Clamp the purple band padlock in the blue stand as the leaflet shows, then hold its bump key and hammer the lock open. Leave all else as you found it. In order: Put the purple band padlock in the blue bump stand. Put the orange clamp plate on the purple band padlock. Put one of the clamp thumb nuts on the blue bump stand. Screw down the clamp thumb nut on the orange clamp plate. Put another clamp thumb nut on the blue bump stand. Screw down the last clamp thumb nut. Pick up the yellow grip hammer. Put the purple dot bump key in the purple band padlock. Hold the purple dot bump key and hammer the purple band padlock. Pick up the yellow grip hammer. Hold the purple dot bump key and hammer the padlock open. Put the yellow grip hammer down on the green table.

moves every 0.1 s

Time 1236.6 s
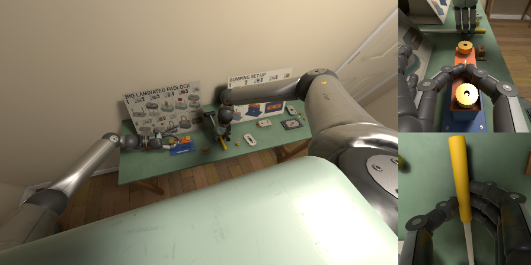C558 R535680351506600494404504473011t500484645i523513646m500514647r477514647e589567334 L472661337593530520520504402000t500508644i523423645m500495646r477422645e389609253 E484558

R498499499501500493500
R498499499500500495500
hold
hold
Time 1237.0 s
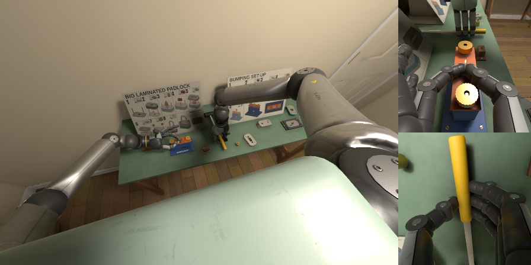C558 R535680351513599495404511473011t500484645i523514646m500514647r477514647e583568335 L472661337593530520520504402000t500508644i523423645m500495646r477422645e390609253 E484558

hold
hold
hold
R500500498
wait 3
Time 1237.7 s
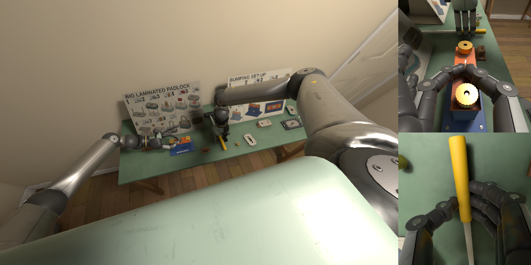C558 R535680351513599495404511473011t500484645i523514646m500514647r477514647e583568335 L472661337593530520520504402000t500508644i523423645m500495646r477422645e389609253 E484558

R500500499500502500500
R500501500501503499500
R500502500502504499500
R500502500501503499500
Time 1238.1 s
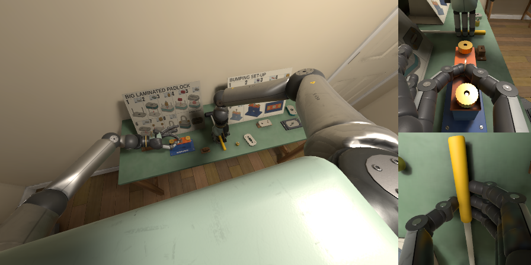C558 R535681351513599496403512477011t500485645i523514646m500514647r477514647e583568335 L472661337593530520520504402000t500508644i523423645m500495646r477422645e389609253 E484558

hold
R501500499500501500500
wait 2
R500500499t500517492i500492497m500491497r500489496
Rt500506498i500497499m500497499r500496499
Rt500499500i500501500m500501500r500501500
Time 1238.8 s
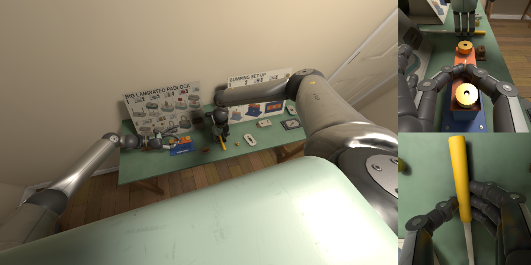C558 R535681352513599496403512478012t500484645i523514646m500514647r477514647e583569335 L472661337593530520520504402000t500508644i523423645m500495646r477422645e389609254 E484558

hold
Ri500501500m500501500r500501500
Rt500500499i500501500m500501500r500502500
Rt500498500i500503500m500503500r500504500
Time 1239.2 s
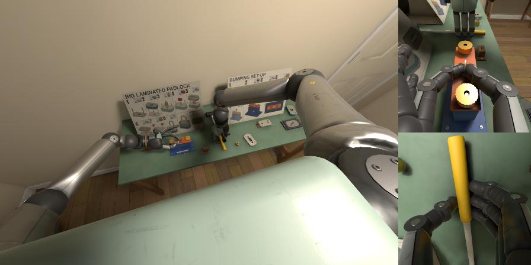C558 R535681352514599496403512478016t500482645i523515646m500516647r477515647e583569335 L472661337593530520520504402000t500508644i523423645m500495646r477422645e389609254 E484558

Rt500493500i500507500m500507500r500510500
Rt500491500i500508500m500508500r500512500
Rt500493500r500512500
Rt500497500m500503500r500510501
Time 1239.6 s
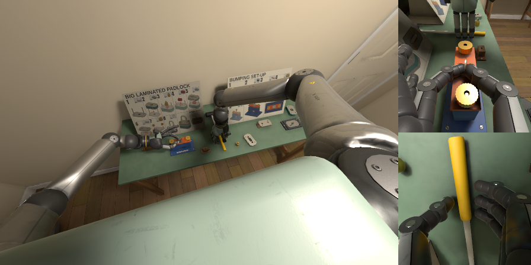C558 R535681352513599496403512478030t500475645i523523646m500523647r477523646e583569335 L472661337593530520520504402000t500508644i523423645m500495646r477422645e389609254 E484558

Rr500508501
hold
hold
R500499499r500504502
R500494499
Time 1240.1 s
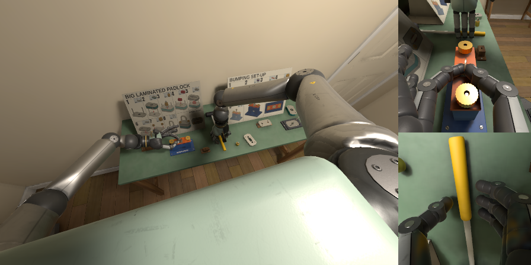C558 R535681352513599496403512479032t500474645i523524646m500524647r477528646e583568335 L472661337593530520520504402000t500508644i523423645m500495646r477422645e389609254 E484558

R500490499
R500492499r500497500
Rr500495499
hold
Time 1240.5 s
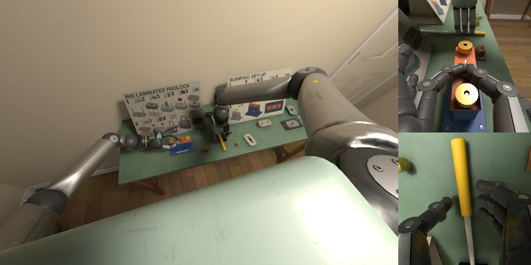C558 R535678351513599496403512478032t500474645i523524646m500524647r477526647e584567335 L472661337593530520520504402000t500508644i523423645m500495646r477422645e389609253 E484558

R500499500
hold
Rr500499500
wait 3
R500500499502499502500t500503500i500498500m500498500r500497500
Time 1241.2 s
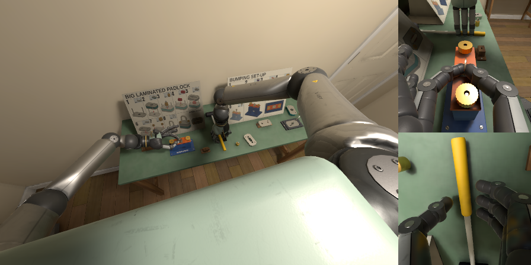C558 R535678352513599496403512478032t500474645i523524646m500524647r477524646e584567335 L472661337593530520520504402000t500508644i523423645m500495646r477422645e389609253 E484558

R501500499503498504500t500504499i500499500m500498499r500498500
R502501498504498506500t500501500m500498500r500499500
R502502498504498507500t500502500m500499500r500499500
R502502498504498507500t500506499i500498500m500497500r500497500
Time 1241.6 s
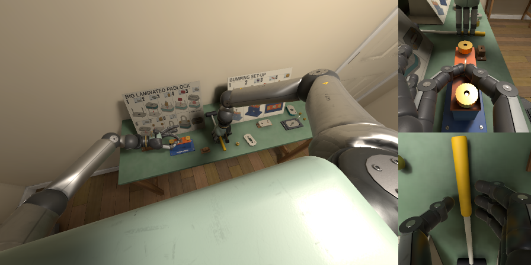C558 R535679352504600502403505476027t500477645i523523646m500522647r477522646e590567333 L472661337593530520520504402000t500508644i523423645m500495646r477422645e389609253 E484558

R501502499503499506500t500499500i500501500m500499500r500501500
R501505499502499504500t500499500i500499500r500500501
R500508499m500501500r500501500
R500505499501500501500
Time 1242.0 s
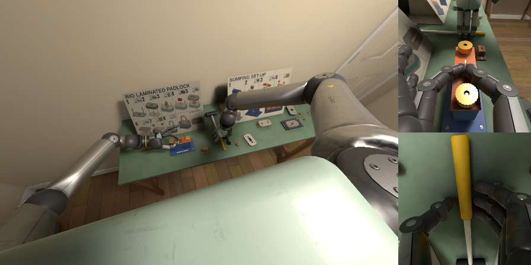C558 R535682352499600504403501475026t500477645i523522646m500521646r477522647e595568330 L471661337593530520520504402000t500508644i523423645m500495646r477422645e389609254 E484558

hold
R500500498i500500501
hold
Rt500501500i500500501m500498500r500498500
Rt500504500i500497500m500495500r500495500
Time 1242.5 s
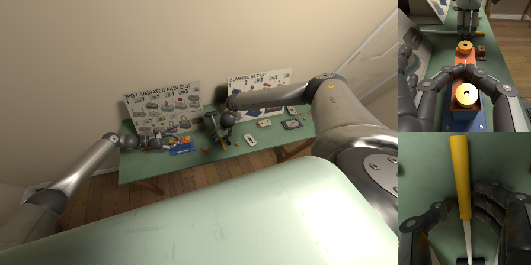C558 R535682352499600505403500475025t500477644i523521646m500521646r477521646e595568330 L472661337593530520520504402000t500508644i523423645m500495646r477422645e389609254 E484558

Ri500496500
Rt500504500i500496500m500495500r500495500
Rt500504500i500496500m500495500r500495500
Rt500504500i500496500m500495500r500495500
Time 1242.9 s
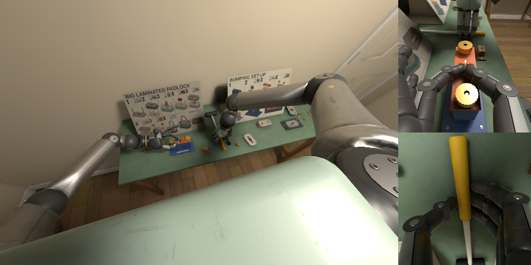C558 R535682351499600505403500475016t500482645i523517646m500515647r477515647e595568330 L472661337593530520520504402000t500508644i523423645m500495646r477422645e389609254 E484558

Rt500501500i500496500m500495500r500495500
Rt500499501i500496501m500500499r500500499
Rt500499500i500496500m500501499r500501499
Ri500495500
R501501500i500495500
Rt500509497i500496499m500496499r500496499
Rt500518493i500492497m500492498r500492498
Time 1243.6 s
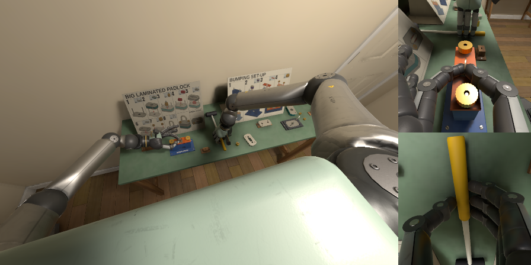C558 R535682352499600504403500475016t500481645i523513647m500515646r477515646e595568330 L472661338593530520520504402000t500508644i523423645m500495646r477422645e390609254 E484558

Rt500524489i500488495m500488496r500488496
Ri500488495
Ri500487495
Rr500489496
Rm500489496
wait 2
R500498500499500503500
R500496501498501507500
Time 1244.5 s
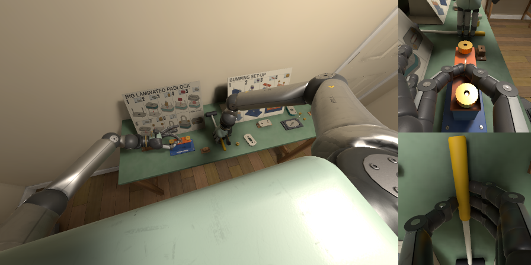C558 R535682352497600504403498475012t500483644i523513647m500513646r477513646e596568330 L472661338593530520520504402000t500508644i523423645m500495646r477422645e390609254 E484558

R502495501497501511500
R503496500498500513500
R505496501498499516500e526497483
R505496501497499518500e525497482
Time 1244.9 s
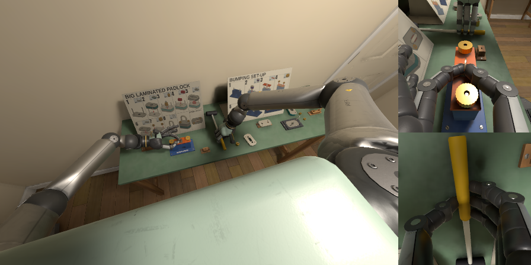C558 R536680352478598500405479476012t500484644i523513647m500514646r477514646e606567323 L471661337593530520520504402000t500508644i523423645m500495646r477422645e389609254 E484558

R506496501496500519500e523499482
R507496501496499520500e520500483
R507496501496499520500
R507496501496499520500
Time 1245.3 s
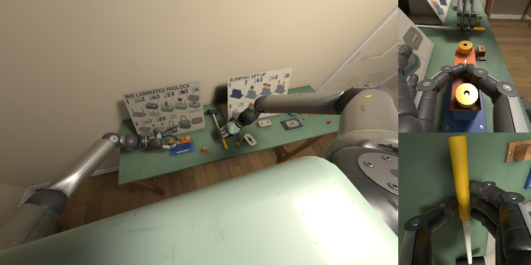C558 R538679353451587494416451477012t500484644i523513647m500513646r477514646e615567316 L471661337593531520520504402000t500508644i523423645m500495646r477422645e389609254 E484558

R507495501495499519500
R507494501494500519500
R506493501493500519500t500520491m500488495r500488495
R506493501492499518500
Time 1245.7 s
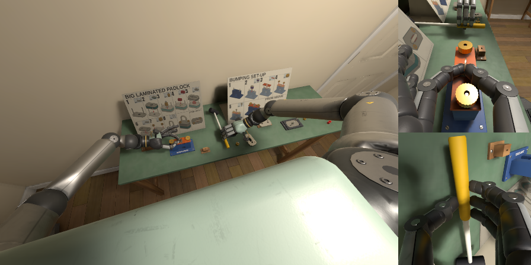C558 R541676353429569486433427482012t500484644i523513647m500513646r477514646e617570313 L471661338593531520520504402000t500508644i523423645m500495646r477422645e389609254 E484558

R506493501492500518500
R506492501492501518500
R506491500491501517500
R506489501490501517500
